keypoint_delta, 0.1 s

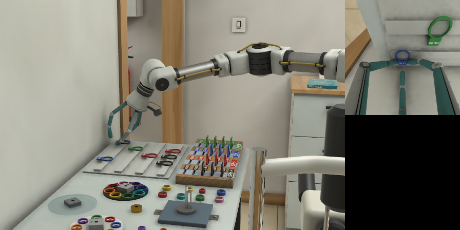R -203 515 1731, -49 86 11, -61 -25 -76, 34, tips 0 -24 199, 20 12 200, -20 12 200. Base. Camera 542, 0 24 97, 100 0 0

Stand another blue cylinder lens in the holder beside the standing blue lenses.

R500504500496498498502500504t500500500i500500500m500500500 B500500500
